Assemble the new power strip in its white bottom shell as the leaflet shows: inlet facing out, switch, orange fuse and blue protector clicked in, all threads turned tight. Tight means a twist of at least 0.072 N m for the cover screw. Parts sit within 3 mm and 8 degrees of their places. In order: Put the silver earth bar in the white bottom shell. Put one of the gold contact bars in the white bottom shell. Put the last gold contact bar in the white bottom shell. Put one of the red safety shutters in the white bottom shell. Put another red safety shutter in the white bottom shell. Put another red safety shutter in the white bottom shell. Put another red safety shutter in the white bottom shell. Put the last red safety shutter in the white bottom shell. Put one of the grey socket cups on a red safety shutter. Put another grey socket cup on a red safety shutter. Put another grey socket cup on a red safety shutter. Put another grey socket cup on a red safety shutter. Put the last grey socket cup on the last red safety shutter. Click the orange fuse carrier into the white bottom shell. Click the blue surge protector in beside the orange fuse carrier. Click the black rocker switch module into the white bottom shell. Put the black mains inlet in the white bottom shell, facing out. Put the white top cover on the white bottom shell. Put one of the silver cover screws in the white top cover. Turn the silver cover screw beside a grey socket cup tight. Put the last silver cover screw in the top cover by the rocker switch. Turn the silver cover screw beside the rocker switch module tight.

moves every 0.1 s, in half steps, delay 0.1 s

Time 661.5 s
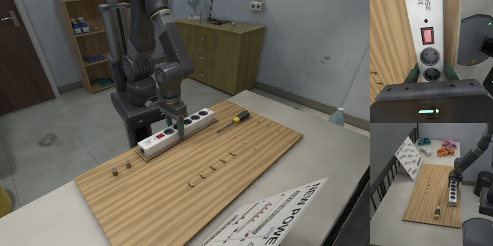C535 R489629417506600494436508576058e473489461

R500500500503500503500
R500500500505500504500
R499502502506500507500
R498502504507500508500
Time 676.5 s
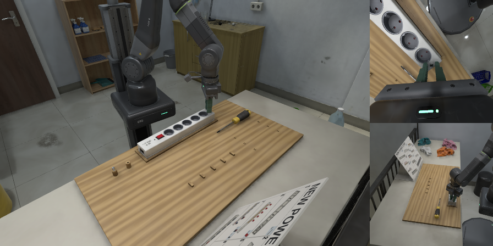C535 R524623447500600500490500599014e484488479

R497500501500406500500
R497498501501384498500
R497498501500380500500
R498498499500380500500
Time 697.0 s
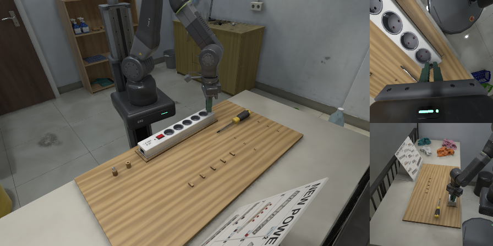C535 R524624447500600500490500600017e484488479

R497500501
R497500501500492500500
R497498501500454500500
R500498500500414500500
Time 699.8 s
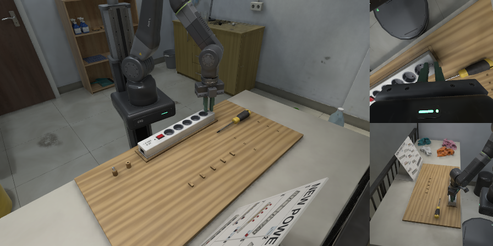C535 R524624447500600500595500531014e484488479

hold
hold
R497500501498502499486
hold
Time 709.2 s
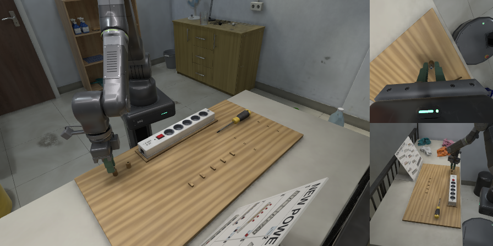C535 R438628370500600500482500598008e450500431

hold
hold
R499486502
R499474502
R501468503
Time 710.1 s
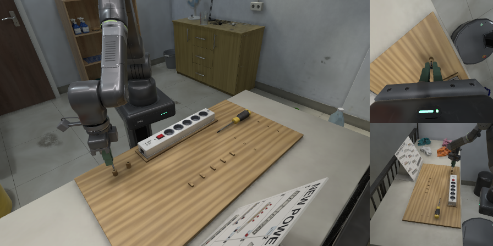C535 R439619371501600500478500598008e450496437

R555458553500430500500
R571472567500422500500
R575488573500424500500
R577498574500430500500
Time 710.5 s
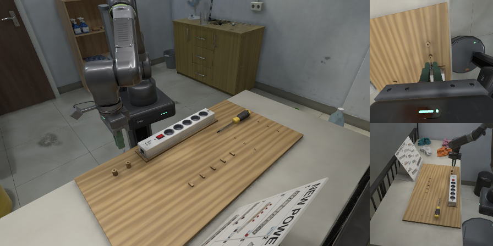C535 R452610383500600500431500572008e455488452

R575502573503438499500
R569506566503444499500
R558512557501448498500
R536520536500462500500
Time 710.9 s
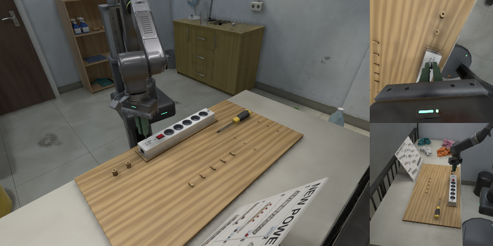C535 R465611396500600500408500538008e458486459

R517522516500478500500
R505514504
R499504502501498498500
hold
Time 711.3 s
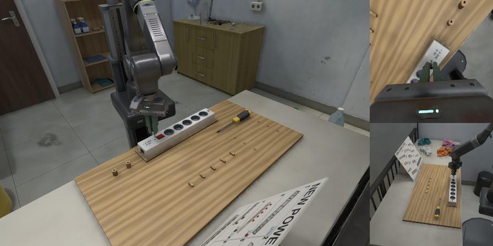C535 R470615400500600500402500519008e461486460

hold
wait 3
R500500500
hold
R498500499
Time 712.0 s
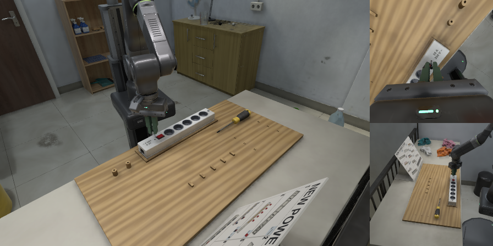C535 R470615400500600500402500519008e461486460

hold
hold
hold
R500502500
R498506499
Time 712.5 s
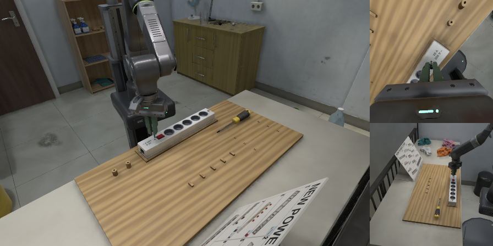C535 R470615400500600500402500519008e461487459

R498510499
R499510502
R499510502
R499508502
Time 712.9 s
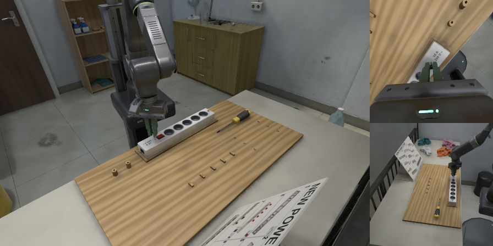C535 R470617400500600500402500519008e461487458

R499508502
R499510502
R499510502
R499508502
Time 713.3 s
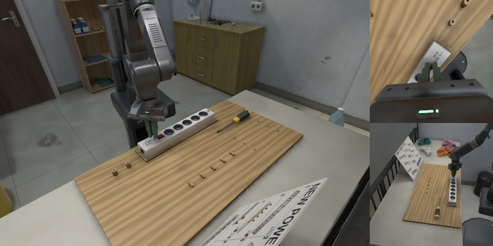C535 R470619400500600500402500519008e462488456

R499508502
R499510502
R499510502
R501510503
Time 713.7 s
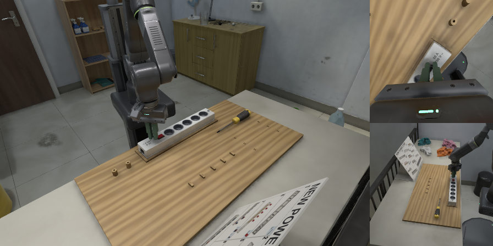C535 R470621400500600501402500519008e463489454

R501508503
R500506500
R500504500
hold
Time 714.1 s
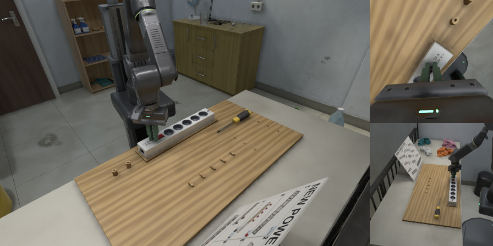C535 R470624400500600501402500519008e464489453

hold
R497500503498550499500
R494500504497598501500
R493500506500618500500
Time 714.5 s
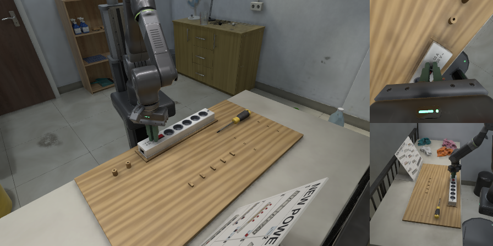C535 R470624400500600500410500543008e463489453

R495500506500620500500
R497500507500622500500
R497500507500612500510
R498500505500570500506
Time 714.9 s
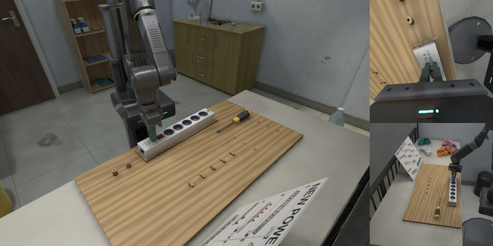C535 R469624401500600500476500597008e463489454

R498500504500526500500
hold
hold
hold
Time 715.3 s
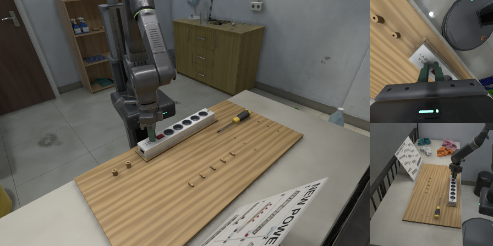C535 R469624401500600500497500600014e463489454

R500498500500492500500
R501498498500450500500
R503498497500406500500
R504498495500384500500
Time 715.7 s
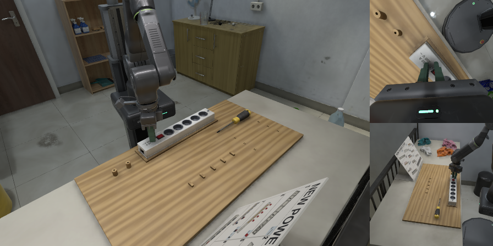C535 R469624401500600500481500598014e463489454

R504498495500380500500
R505498498500380500500
R505498498500388500486
R503498499500430500500
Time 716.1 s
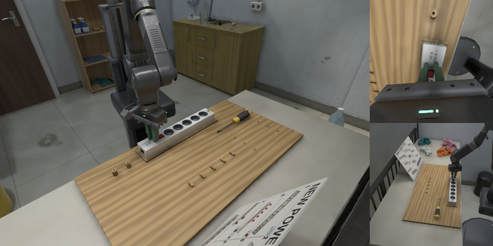C535 R470623400500600500413500549014e463489453

R500498500500474500500
hold
hold
hold
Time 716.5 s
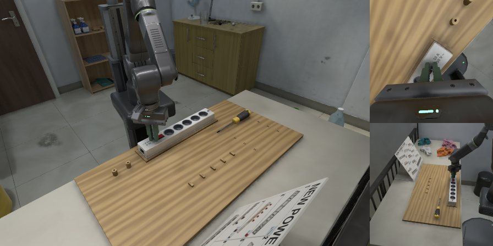C535 R470623400500600500402500519008e464489453

R499500502500508500500
R498500504500550500500
R496500505500594500500
R495500506498616499500
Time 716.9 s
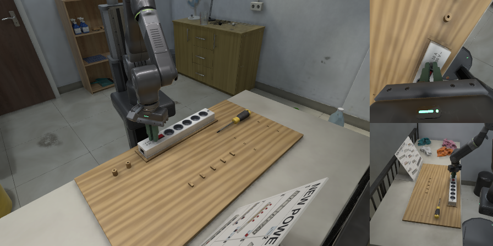C535 R470623400500600500415500552008e463489453

R495500506500620500500
R497500507500620500500
R497500507500612500510
R498500505500572500506
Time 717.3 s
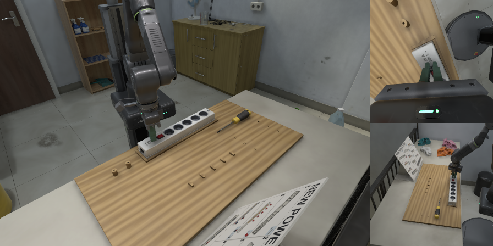C535 R469623401500600500476500597008e463489454

hold
R499500502500504500500
R500500500500492500500
R501498498500450500500
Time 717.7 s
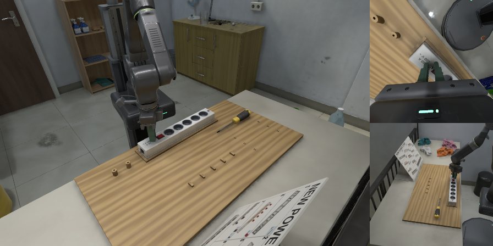C535 R469623401500600500495500600014e463489454

R502498496500406500500
R502498495500384500500
R504500495500380500500
R505500498500378500500
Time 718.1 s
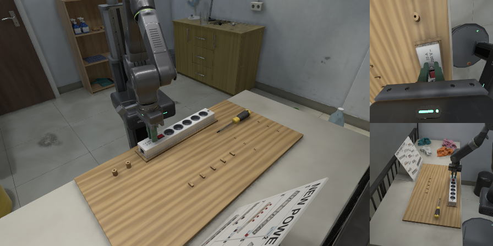C535 R469623400500600500434500575014e463489453

R505498498500386500486
R503498499500428500500
hold
hold
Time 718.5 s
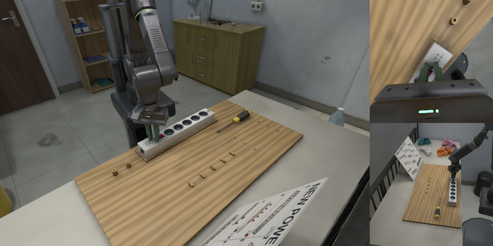C535 R470623400500600500402500519008e464489453

hold
hold
R499500502500508500500
R497500503500550500500
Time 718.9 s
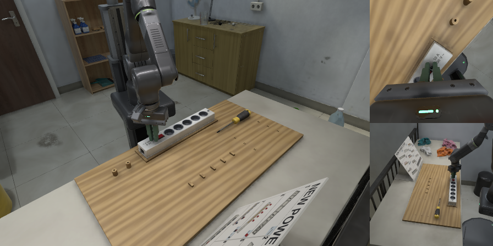C535 R470623400500600500402500522007e464489453

R496500505498594499500
R495500506498616499500
R495500506500620500500
R497500507500620500500
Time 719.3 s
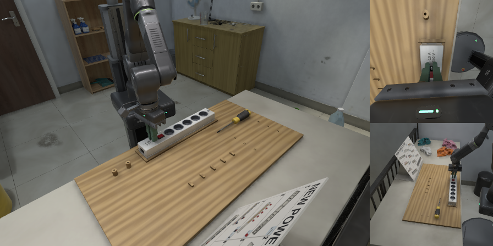C535 R469623401500600500446500584007e463489454

R499500508500612500500
R500500504500572500500
hold
R499500502500504500500
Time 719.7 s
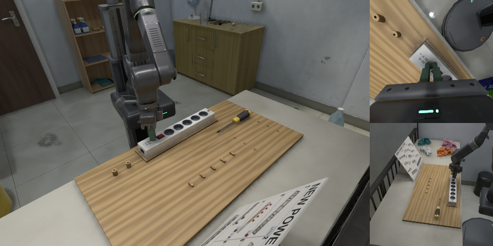C535 R469623401500600500497500600007e463489454

hold
R499500502500500500510
R499500502500500500507
hold
hold
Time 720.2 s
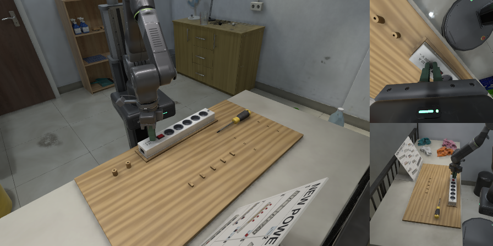C535 R469623402500600500497500600017e463489454

R500500500500492500500
R501500498500450500500
R503500497500406500500
R504498495500384500500
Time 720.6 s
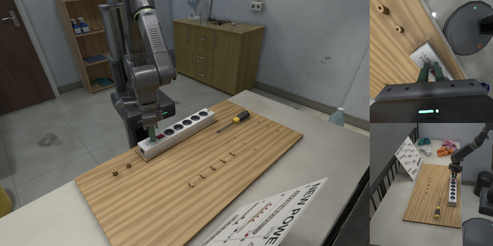C535 R469623401500600500472500596014e463489454

R504498495500380500500
R504500495500378500500
R505500498500386500486
R504498500500428500500
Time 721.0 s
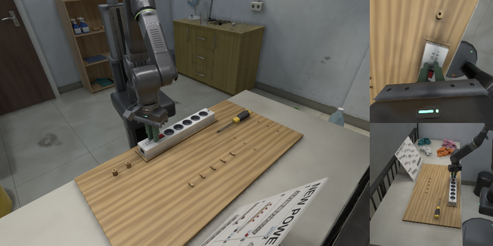C535 R470623400500600500405500530014e464489453

hold
hold
hold
hold
R499500502500508500500
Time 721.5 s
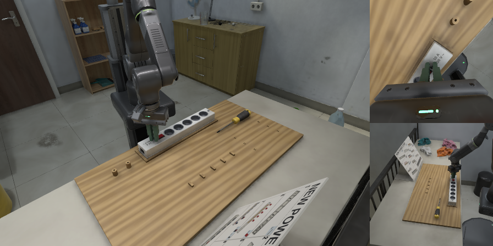C535 R470623400500600500402500520008e464489453

R497500503500550500500
R496500505500594500500
R496500505500616500500
R495500506500620500500
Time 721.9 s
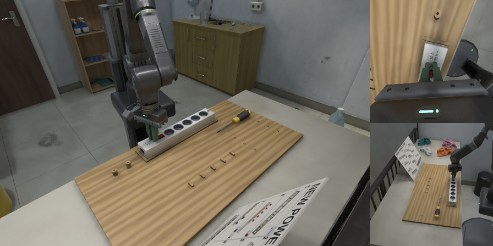C535 R470623400500600500421500561008e464489453

R497500507500620500500
R499500508500612500510
R499500506500572500506
hold
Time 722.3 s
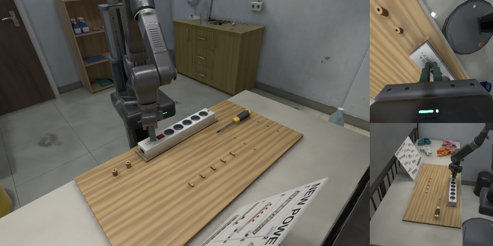C535 R469623401500600500492500600008e463489454

R499500502500504500500
hold
hold
R500498500500492500500
R501498498500450500500
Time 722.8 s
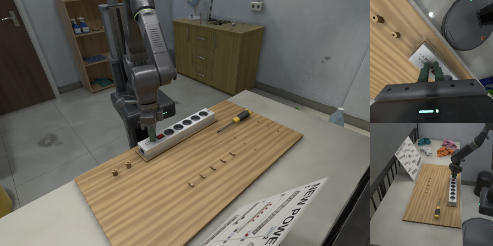C535 R469624402500600500497500600014e463489454

R502500496500406500500
R502500496500384500500
R504498495500380500500
R506498496500378500500
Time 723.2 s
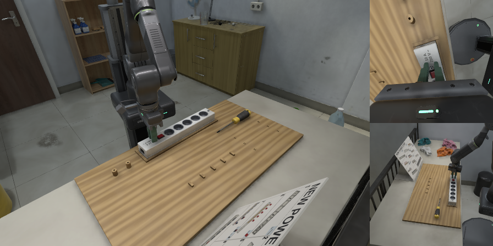C535 R469624401500600500443500582014e463489453

R505500498500386500486
R502500501500430500500
R502498501500474500500
hold
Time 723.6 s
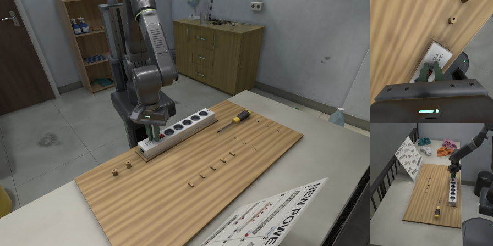C535 R470624400500600500402500521014e464489453

hold
hold
R499498502500508500500
R497498503498550499500
R494500504498596499500
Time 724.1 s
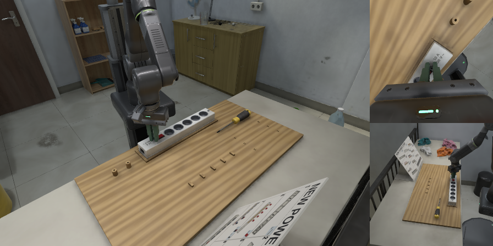C535 R470624400499600500403499526008e464489453

R496498505500616500500
R495498506500620500500
R497500507498620499500
R499500508498612499510
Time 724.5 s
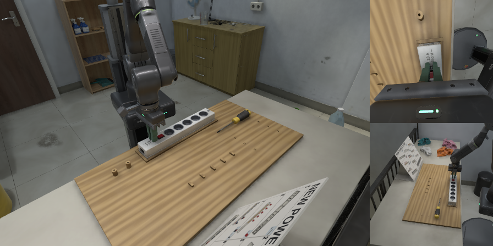C535 R469624401499600500446500584008e463489453

R499498506500572500506
hold
R499498502500504500500
hold
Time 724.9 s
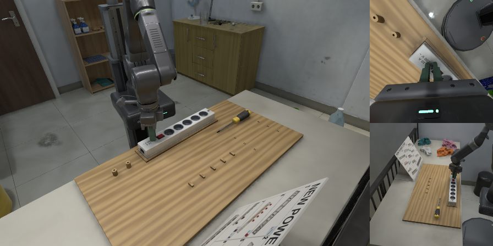C535 R469623402500600500497500600018e463489454

R500500500
R500500500500492500500
R501500498500450500500
R502498496500406500500
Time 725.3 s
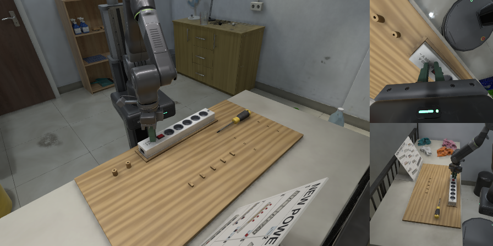C535 R469624401500600500495500600014e463489454

R502498496500384500500
R503500497501380498500
R505500498501378498500
R505500498500386500486
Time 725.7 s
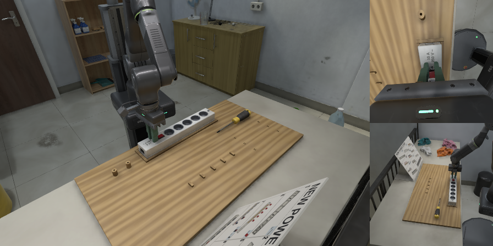C535 R470624400500600500419500559014e464489453

R503498499500428500500
hold
hold
hold
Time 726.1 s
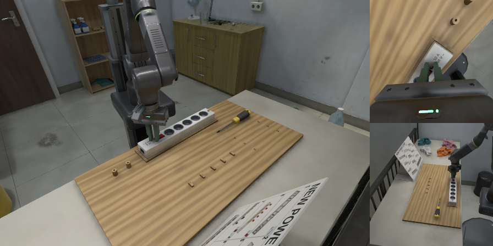C535 R470623400500600500402500519008e464489453

hold
R499500502500508500500
R498500504500550500500
R496500505500594500500
R495500506500616500500
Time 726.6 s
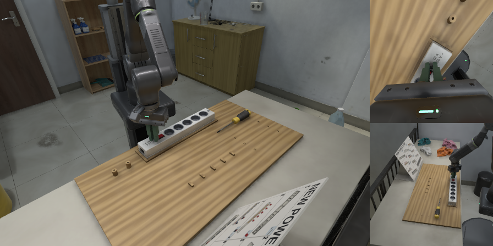C535 R470623400500600500410500543008e464489453

R495500506500620500500
R497500507500620500500
R499500508499612502500
R499500506499572502500
